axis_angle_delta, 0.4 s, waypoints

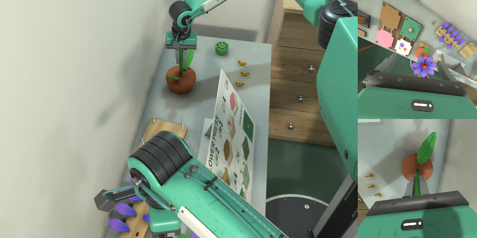R 461 -562 141, 0 0 -100, 99 -15 0, 13. L 600 242 463, 0 0 -100, 0 -100 0, 110. Base. Camera 614 553 1143, -8 -63 -77, -99 13 0

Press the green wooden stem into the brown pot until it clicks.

right position: -0.2 0.0 -2.2; rotation: -0.67 -0.28 -0.69 0.4; gripper: 0.0
left position: 0.0 0.2 0.0
base: 0.0 0.1 0.0
